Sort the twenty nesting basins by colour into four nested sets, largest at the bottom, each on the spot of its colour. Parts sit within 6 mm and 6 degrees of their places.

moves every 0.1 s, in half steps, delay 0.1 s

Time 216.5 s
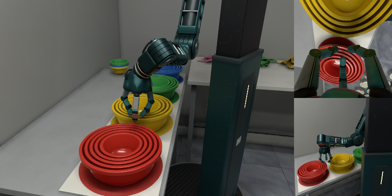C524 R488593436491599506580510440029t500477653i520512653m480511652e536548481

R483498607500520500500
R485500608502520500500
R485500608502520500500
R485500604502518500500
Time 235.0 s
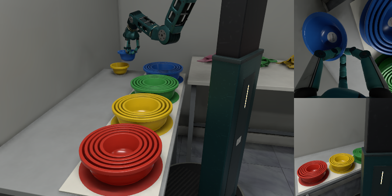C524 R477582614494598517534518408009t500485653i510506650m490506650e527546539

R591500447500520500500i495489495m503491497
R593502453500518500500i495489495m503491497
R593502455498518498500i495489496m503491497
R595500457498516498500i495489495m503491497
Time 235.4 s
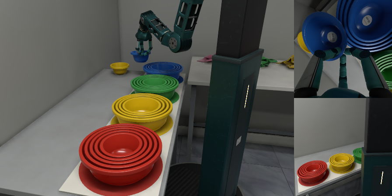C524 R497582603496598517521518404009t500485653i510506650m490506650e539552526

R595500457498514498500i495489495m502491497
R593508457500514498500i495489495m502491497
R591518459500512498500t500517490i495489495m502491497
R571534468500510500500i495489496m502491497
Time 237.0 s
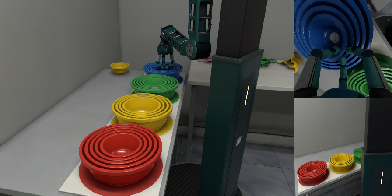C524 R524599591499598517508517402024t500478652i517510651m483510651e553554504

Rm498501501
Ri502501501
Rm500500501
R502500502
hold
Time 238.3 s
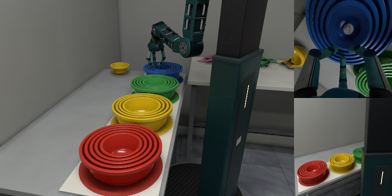C524 R505595602497599516519517403030t500476653i520512652m480511652e545554520

R407496551498482502500
R409498551498482502500
R409500551498482500500
R407504549496482500500
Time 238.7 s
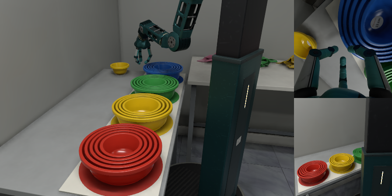C524 R485595613495599514532515406030t500476653i520512652m480511652e532549535

R409508551496480498500
R413510548496480498500
R425514542496480498500
R441520532496482500500
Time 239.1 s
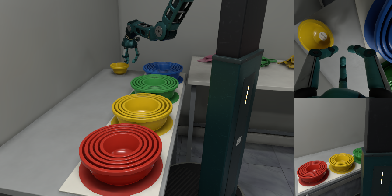C524 R468597622496599510544511411030t500476653i520512652m480511652e521540547

R465524521498486500500
R482522511500492500500
R494514504500496502500
hold
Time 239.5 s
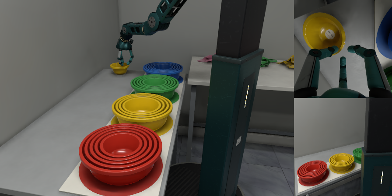C524 R460602626496600507552509415030t500476653i520512652m480511652e513530557

hold
hold
hold
R502516500
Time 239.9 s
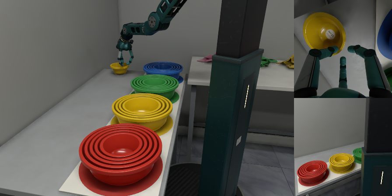C524 R461602626495600508552509415030t500476653i520512652m480511652e513531557

R502530500t500503500i498499500m502499500
R500530500t500505500i496498500m504498500
R498526500t500505500i496498500
R500518500t500505500i496498500m504498500
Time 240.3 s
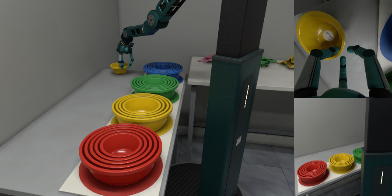C524 R461608626495600507552509415023t500481653i517510652m483510652e511528559

R500508500t500505500i496497500m504498500
R500504500t500505500i496497500m504498500
Rt500501500i496497500m504497500
Rt500503498i496498498m504498498
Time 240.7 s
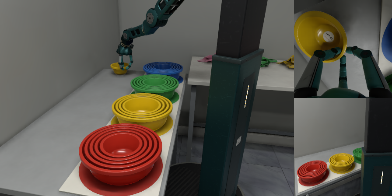C524 R461609626495600508552509415015t500484653i514508653m486508653e511527560

Rt500508495i490494494m510494494
Rt500514493i486492491m514492491
Rt500514493m514492491
Rm513492492
Rm512493493
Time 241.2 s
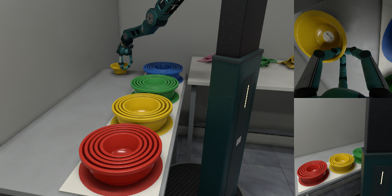C524 R461610626495600508552509415010t500485652i510506651m489506651e511527560

R500498500502500500500i490493494
R502490500510500506500
R502480498516500512500i490493494m511492494
R502474496518500511500i491493494m510492493
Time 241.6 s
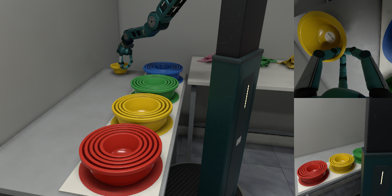C524 R461608626491599514552517416009t500484652i510506650m490506651e515534554

R500468498516500510500i491493495m509492494
R502464498510500506500i492493495m509492494
R500462500i492493495m508492494
R498470502i493493495m508492494
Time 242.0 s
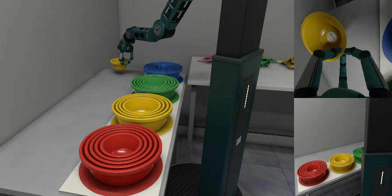C524 R461600626486597522551526418009t500484653i509505650m490506650e519539548

R500480500i493492495m508491495
R500488500i493492495m508491495
Ri494492495m507491494
Rt500515492i494492495m507490494
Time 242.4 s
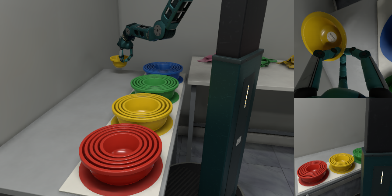C524 R461597626486597522551526418009t500484653i509505650m490506650e519539548

Ri494492495m507490494
R500496498i494492496m507490495
R502478488500502500500i495491496m506490495
R505460472500504500500i495491496m506490495
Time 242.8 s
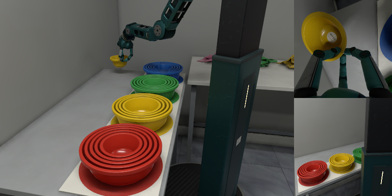C524 R461595625487597522550526418009t500484652i510505650m490506650e520540547

R510454444500504500500t500516492i495491496m506490495
R518458417498504500500i495491496m506490495
R523466403i495491496m506490495
R523476397498500498500i496491496m506490495
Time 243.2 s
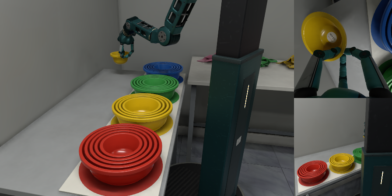C524 R464586609487597522548526416009t500484652i510506650m490506650e526547535

R525486395i496491496m505489495
R525490395498498498500i496491496m505489495
R525494395496496498500i496491496m505489495
R527496393496496498500i497491496m505489495
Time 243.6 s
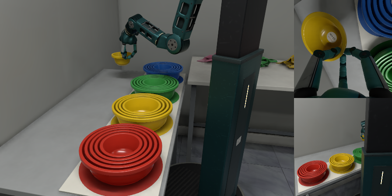C524 R470583586487597521550525417009t500484652i510506650m490506650e536553521

R527498393498496498500i497491497m504489496
R527500393498496498500i497491497m504489496
R525502393498496498500t500516491i497491497m504489496
R525502393496496498500i497490496m504489495
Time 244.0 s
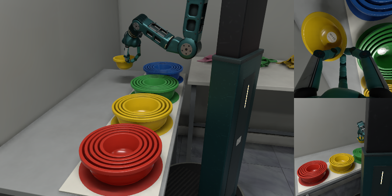C524 R476582562488597520552524418009t500484652i510506650m490506651e549554511

R527502395496494498500i497490497m504489495
R527502395498494498500i497490497m504489495
R527502393498494498500i497490497m504489496
R527502393496494498500t500517491i497490497m504489496
